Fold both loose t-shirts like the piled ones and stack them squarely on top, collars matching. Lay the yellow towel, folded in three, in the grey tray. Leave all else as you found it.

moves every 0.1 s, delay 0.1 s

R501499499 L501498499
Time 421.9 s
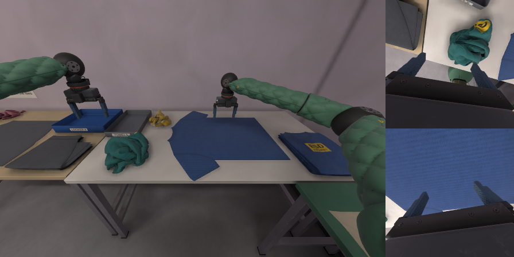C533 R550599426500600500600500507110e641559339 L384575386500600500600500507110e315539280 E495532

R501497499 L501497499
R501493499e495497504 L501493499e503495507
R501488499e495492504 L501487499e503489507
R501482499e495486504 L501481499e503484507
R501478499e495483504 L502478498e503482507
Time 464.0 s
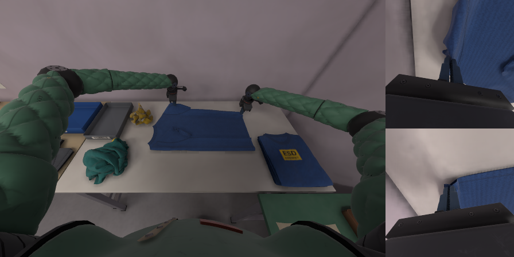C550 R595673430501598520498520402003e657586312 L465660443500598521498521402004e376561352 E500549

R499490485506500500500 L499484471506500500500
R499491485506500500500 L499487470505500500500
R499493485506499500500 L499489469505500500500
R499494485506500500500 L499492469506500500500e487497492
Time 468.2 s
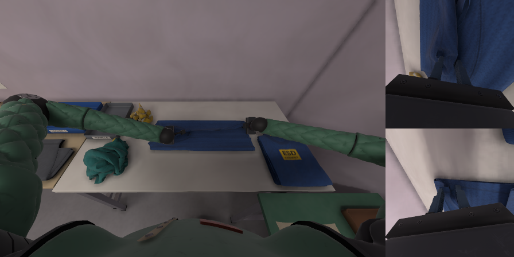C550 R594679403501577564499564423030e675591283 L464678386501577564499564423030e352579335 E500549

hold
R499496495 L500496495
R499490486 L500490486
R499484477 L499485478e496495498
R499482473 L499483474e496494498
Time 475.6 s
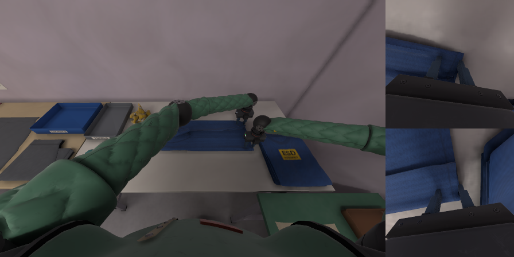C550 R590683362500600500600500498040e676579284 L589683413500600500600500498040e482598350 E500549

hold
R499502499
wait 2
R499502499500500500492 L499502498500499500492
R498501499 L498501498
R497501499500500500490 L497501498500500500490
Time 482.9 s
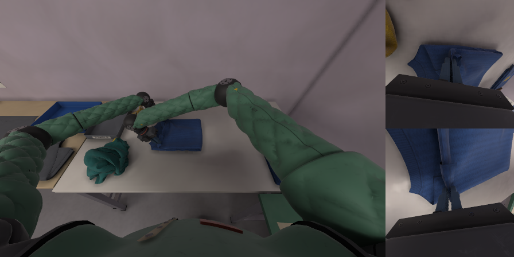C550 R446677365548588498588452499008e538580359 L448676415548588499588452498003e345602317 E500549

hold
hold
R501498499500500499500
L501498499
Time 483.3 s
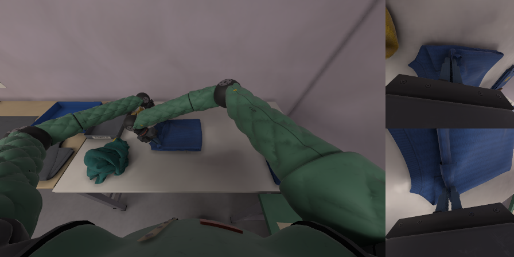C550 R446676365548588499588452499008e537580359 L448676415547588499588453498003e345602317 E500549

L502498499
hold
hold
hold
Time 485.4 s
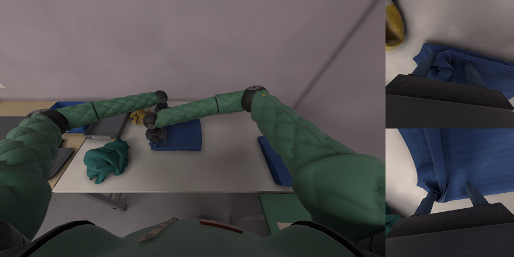C550 R446679365500600500600500498070e567588359 L449679415500600500600500498070e358595332 E500549

R486498499500500500508 L484497499
R485498499500500500497 L484497498
R485497499 L484497499
R486497499501500500495 L484497499
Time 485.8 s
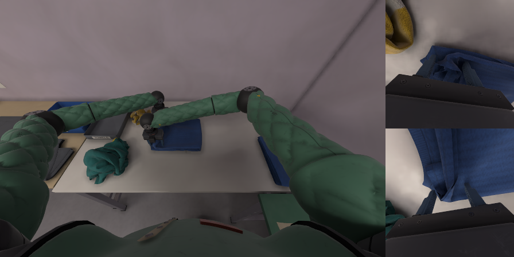C550 R439679365500600500600500498064e561589359 L442679415500600500600500498065e353594330 E500549

R485498499 L484498499
R485498499500500500497 L485498499500500500495
R486497499 L484498499e497498498
R486495499 L484495499
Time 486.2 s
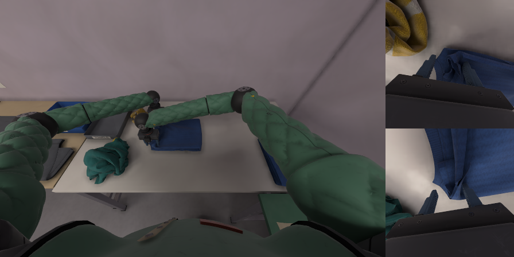C550 R434679365500600500600500498060e555589359 L437679415500600500600499498060e350593327 E500549

R489484499 L488483499
R493471499 L493471499
R495463498 L496464499
R496466499 L496466498
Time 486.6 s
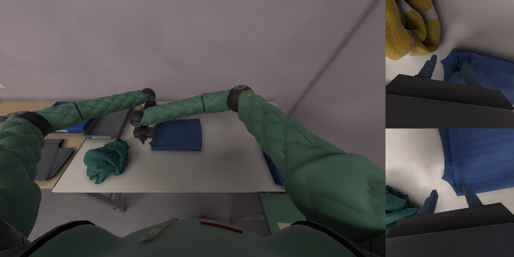C550 R429669365500600500600500498060e552584360 L432669415500600500600500498060e346589325 E500549

R498479499 L498477499
R499491499
hold
hold
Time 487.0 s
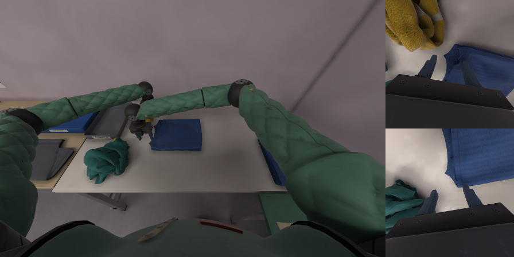C550 R428664366500600500600500498060e552581361 L431664415500600500600500498060e345587325 E500549

hold
hold
R502498498
R503498498 L501498498
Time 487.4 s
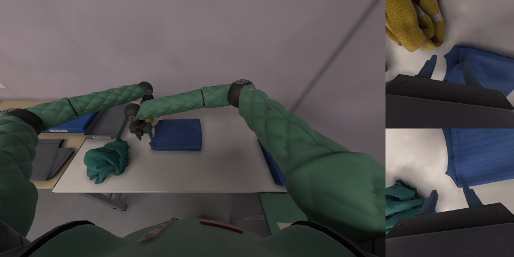C550 R428664365500600500600500498060e552581361 L431664415500600500600500498060e345587324 E500549

hold
hold
hold
R519497499 L510494499e509500509
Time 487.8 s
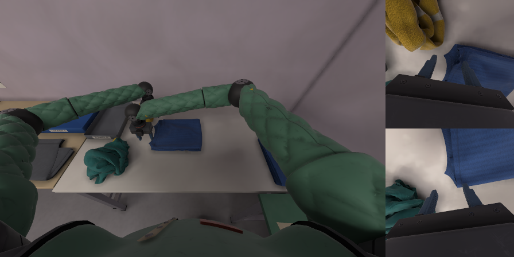C550 R429664365500600500600500498060e552581361 L431664415500600500600500498060e345587324 E500549

R538494498 L520491499e514500514
R549492499 L526488499
R548492497 L526489499
R547492497 L524488499
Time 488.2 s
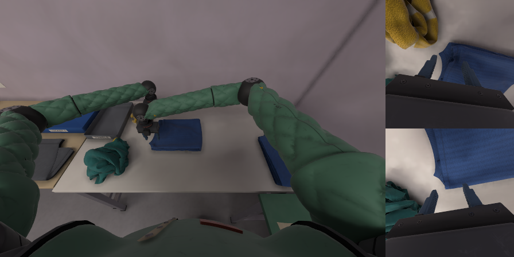C550 R443662365500600500600500498060e569579361 L438661415500600500600500498060e349586328 E500549

R546493497 L522489499
R546493498 L522490499
R545493498 L523491499
R546493498 L524490499500500501500e518500515
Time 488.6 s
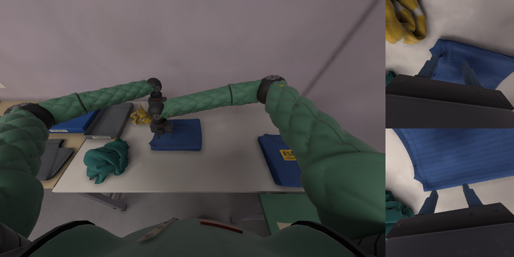C550 R462660364500600500600500498060e587576359 L447658415500600500600500498060e353586332 E500549

R548493497 L525489499e519498516
R547493497 L524489499
R546493497 L523489499
R545493498 L522489499
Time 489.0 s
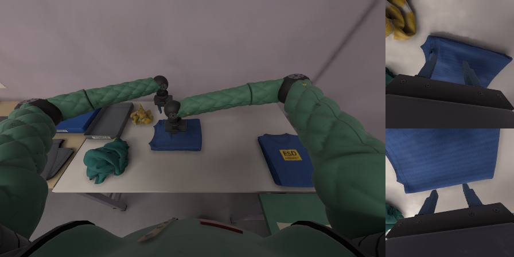C550 R481657363500600500600500498060e605573353 L456654415499600500600501498060e358584337 E500549

R547493498 L523490499
R546493498 L524490499
R544493498 L522491499
R528495498 L514493499
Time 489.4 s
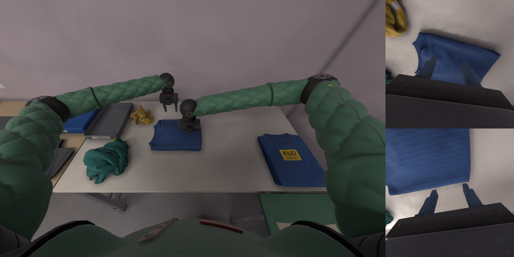C550 R499655362500600500600500498060e623570345 L465650415500600500600500498060e364584341 E500549

hold
R500499498
L499499499
hold
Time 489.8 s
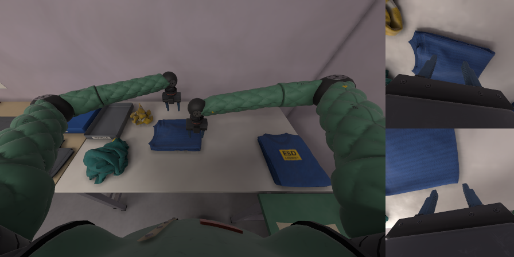C550 R504654361500600500600500498060e625569344 L467649415499600500600501498060e364584342 E500549

L501498499
R500499500
hold
hold
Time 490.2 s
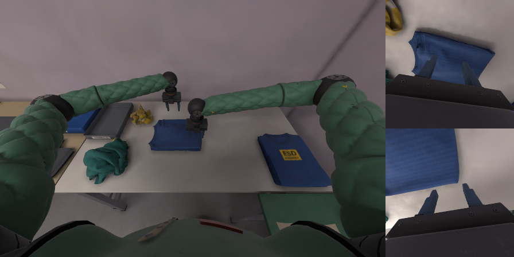C550 R504655362500600500600500498060e625569344 L467649415500600500600500498060e364584342 E500549

hold
R500499499500508500497 L506500499501507500497
R501499499500515500500 L512501499501515500500e514500509
R502500499500518500500 L516501499500519500500
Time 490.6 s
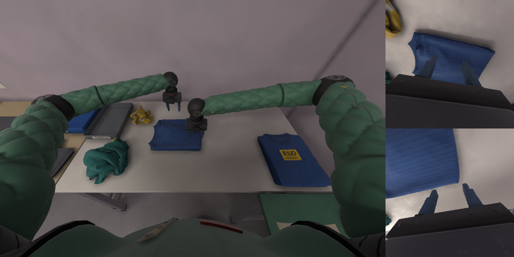C550 R504655362500600500599500485057e625570344 L471650415500600500599501485057e366584343 E500549

R503500499500519500497 L517501499500519500497
R503501499500519500500 L516501499500519500500
R502500499501519500500e501506499 L515501500500519500500
R501500499501519500500 L515501500500519500500
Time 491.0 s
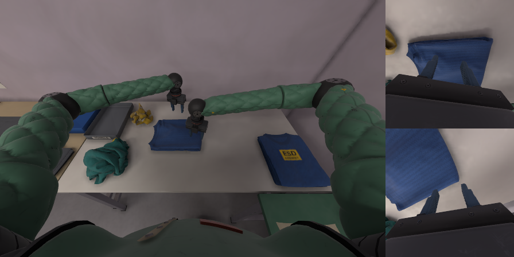C550 R505655362500600500591500458054e626572343 L477651415500600500591500458054e370584345 E500549

R501500499500519500496 L515501499500519500496
R502500499500518500500 L514501499501518500500e516500509
R502499499500519500500 L515502499501519500500e517501509
R502500499500519501500 L515501499500519500500e516501508
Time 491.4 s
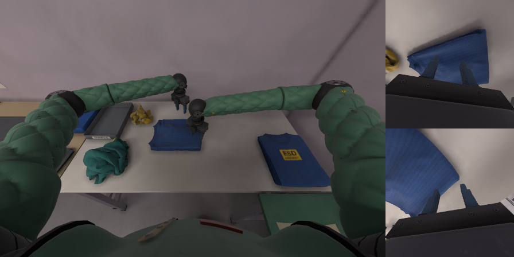C550 R505655362500600500578500438050e627574343 L482652415500600501578501438050e375583348 E500549

R501501499500519501496 L515502499500519500497e517502508
R501501499500518500500 L515501499500519500500
R501499499500518500500 L515502499500519500500
R501499499500519500500 L514501499500518500500
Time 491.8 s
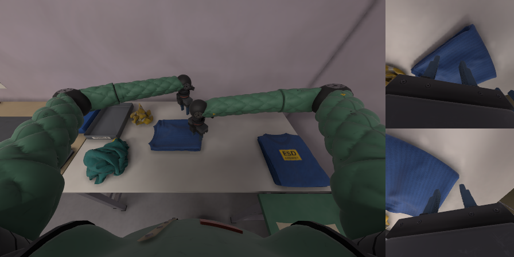C550 R506656362499600500556500417046e628577341 L489654415500600500555500417047e380583350 E500549

R501500499500519500500 L514501499500518500500
R501502499500519500500 L513502499500519500500
R502503499500519500500e499507499 L511504499500519500497
R502503499500519500500 L509505499500519500500
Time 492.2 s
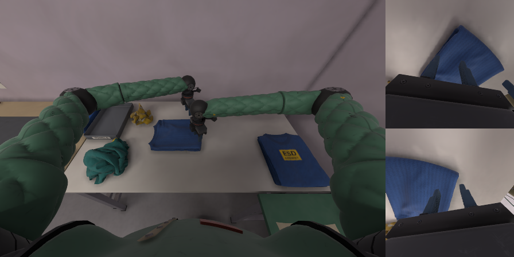C550 R506658362499600500534500406046e628579340 L494655415500600500534500406047e384584352 E500549

R501503499501519500500 L508504499500519500500e514501506
R501503498500519500500 L508504499501519500500
R501503499500518500500 L508504499501518500500
R501503499500518500500 L509504499500518500500
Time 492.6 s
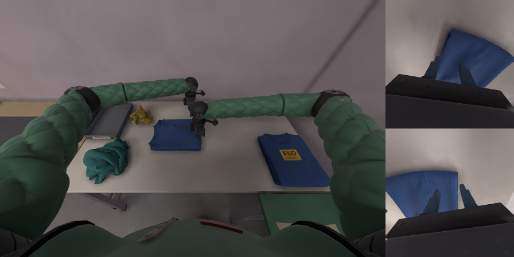C550 R507659362499600500504500400046e629582339 L498658415500600501504501400044e387583354 E500549

R501503499500519500500 L509504499500519500500
R501503499500519500500 L509505499500519500500
R501504499500519500500 L508505499500519500500
R501504499500519500500 L508504499500519500500e514502505
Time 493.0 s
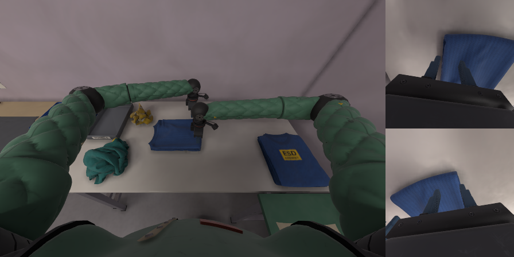C550 R507661362499600500480500402046e630586338 L501660415500600500480500402044e391584355 E500549

R501503499500518500500e498506499 L508504499500518500500e514501505
R501503499500519500500 L509504499500519500500
R501503499500519499500 L509504498500519500500
R501503499500519499500 L508505498500519500500
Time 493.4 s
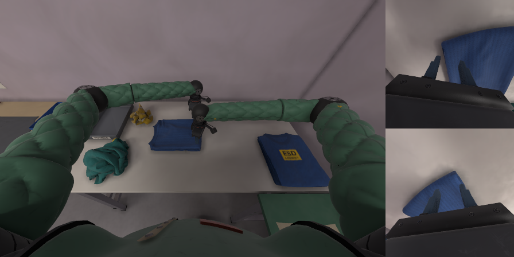C550 R508663362500600500451500413046e630588337 L505663414500600500451500413044e394584356 E500549

R500503499500518500500 L507505499500518500500
R500505499500518501500 L505506499500518501500
R500506499499518502500 L503506499500518502500
R500507499499518503500 L502506499499518502500
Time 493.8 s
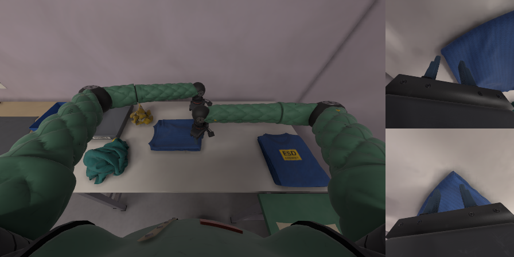C550 R508666362498600499429498429046e631592335 L507666414498600500430499429044e398584357 E500549

R500507499499519503500 L502506499499519502500e514501504
R499508499499518502500 L501507499499518503500e516499505
R499507499499518502500 L501507499499518503500
R499507499499518503500 L501507498499518503500
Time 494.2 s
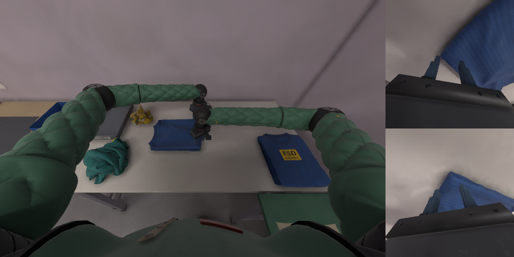C550 R508669362494600499415495447046e632597332 L508669414495600499415495447044e401583358 E500549

R500508499499519503500 L501507498499519503500
R500507500499519502500e502510495 L501507499499519503500
R499507499499518502500 L501507500498518502500
R499507499499518503500 L501507499498518502500
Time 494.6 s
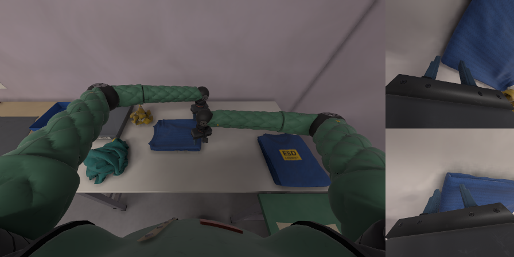C550 R509672362490600499404490472046e634601329 L509672414490600499404490472044e405583359 E500549

R499507499499518503500 L501507499499518502500
R500508499499518502500 L502507499499518503500
R499506500499517502500 L501506500499517503500e516502503
R499504500499511502500 L500503499500511501500e512500503
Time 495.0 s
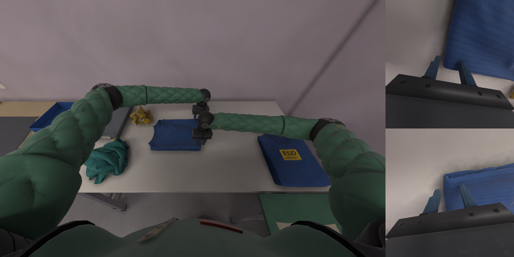C550 R509676362486599500401486498046e635606325 L510676414486599500401486498044e409583360 E500549

hold
R499499499 L499498499
L499498499500500500500
hold
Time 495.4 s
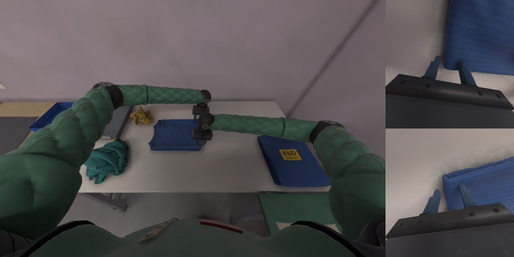C550 R509677362485599501401485501046e636607325 L510677414486599501401486502044e409583360 E500549

hold
L499499499
L498499499
R498499499
hold
L499498499
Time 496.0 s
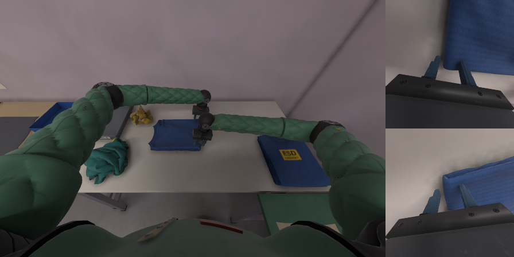C550 R508677363485599501401485501046e635607325 L509677414486599501401486502044e409583360 E500549

hold
R498503500 L498503499
R496512500500501499500 L495512497
R495514500 L494514496
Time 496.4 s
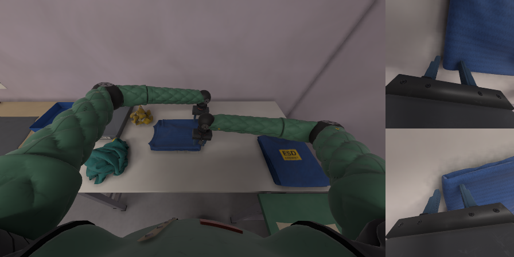C550 R507680363486599500401486502046e634608325 L508680414486599501401486501044e408584360 E500549

R497508500 L496507497499500500500
hold
L500499499500500500500
hold
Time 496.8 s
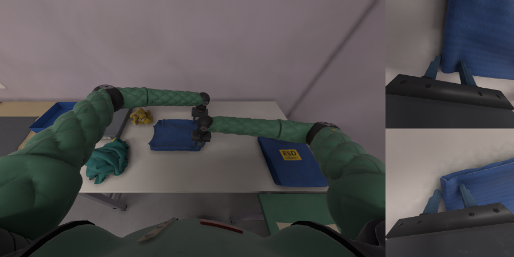C550 R507681363486599501401486502046e634610325 L508681414486599500401486502044e408585360 E500549

hold
R498500499
R498501499 L499500499
R499502499 L499501499
R499501499 L499502499
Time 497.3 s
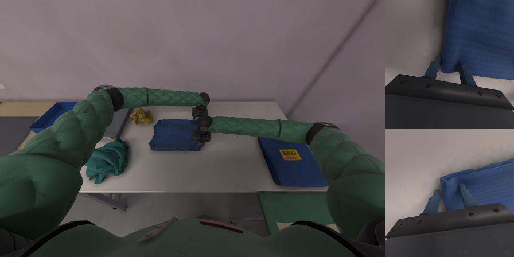C550 R507682363486599500401486502046e633610325 L508682414486599500401486502044e408586360 E500549

R499502499 L499502499
R499502499 L498502499
R499502499
R498502499 L499501499
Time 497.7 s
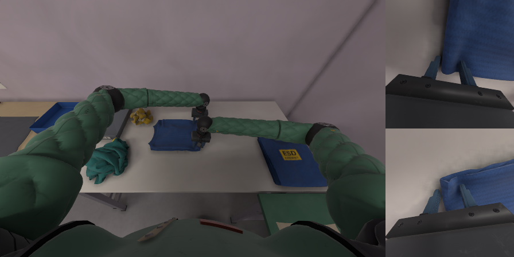C550 R507683363486599501401486502046e633611325 L508683414486599500401486502044e408586360 E500549

hold
R499501499 L499501499
hold
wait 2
R499501499500500499492 L498501499500500500494
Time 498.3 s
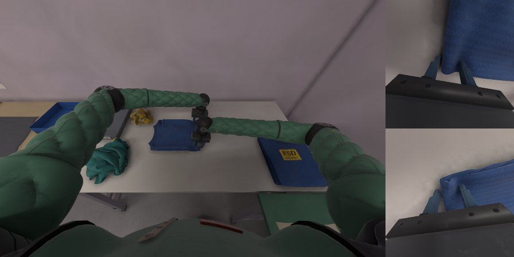C550 R507683363486599501401486502046e633611325 L508683414486599500401486502044e409586360 E500549

R498501499 L497501499
R497501499500500499492 L497501499500500499488
R497501499 L496501498
R497502499500500500490 L497501498500500499490
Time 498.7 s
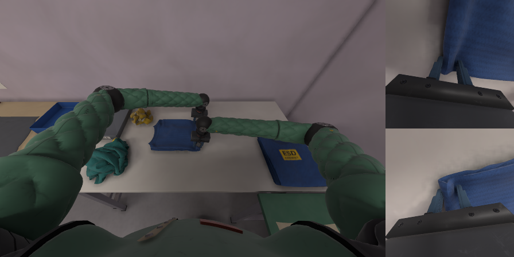C550 R506683363486599500401486502033e632611326 L507683414486599500401486502032e408586360 E500549

R497502499500500500490 L497501499500500500490
R498502499500500499495 L497502499500500500494
R498502499 L496501499
R498502499500500499490 L496501499500500499490
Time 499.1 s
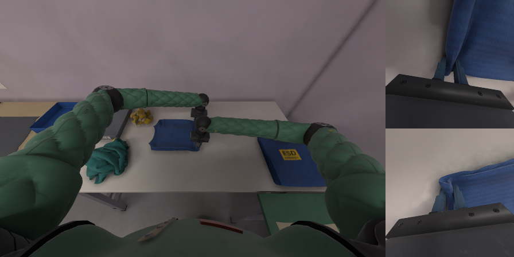C550 R505683364486599500401486502019e632611326 L506683414485599501401485502019e407586360 E500549

R497502499500500500490 L496501499500500499492
R496502499500500500495 L496502499500500499497
L495501499
R496501498500500499495 L495501499500499500500
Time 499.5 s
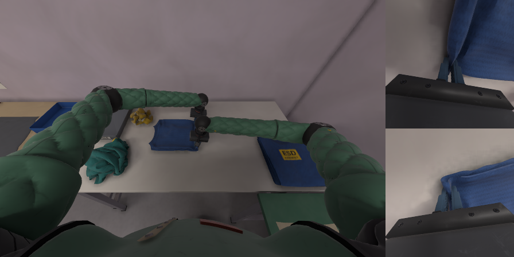C550 R504682364486599500401486502010e631611327 L505682414486599501401486502008e406586359 E500549

R496501498500500499495 L495501499
hold
hold
hold
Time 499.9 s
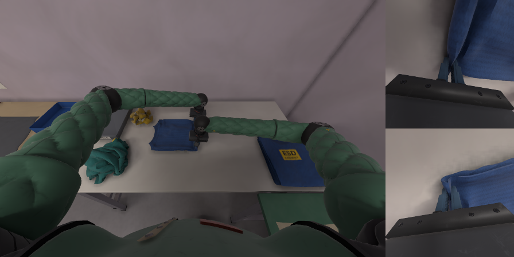C550 R504682364486599500401486502008e630611327 L505682414486599500401486501008e406586359 E500549

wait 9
R495491498500500498500 L494490500500500497500
R490479498500499496500 L490479500500500495500
R484471498500499495500 L484470500500500494500
R482468498500500495500 L482467499500500495500
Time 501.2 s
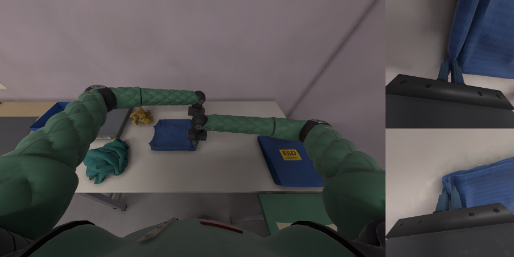C550 R500674363491600500400491502008e627609331 L500674414492600500400492502008e398583357 E500549

R481466498500500495500 L481465499500500496500
R482466498500500495500 L482465499500500495500e479487495
R482467498500500495500 L482467499500500495500
R481466499500500496500 L481467500500500496500
